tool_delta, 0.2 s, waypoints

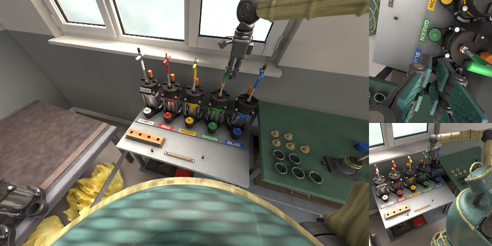R 219 326 572, 0 100 -1, 29 1 96, 10. Base. Camera 821, 0 77 64, 100 0 0

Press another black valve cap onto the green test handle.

R517539462500500500497 B500500500
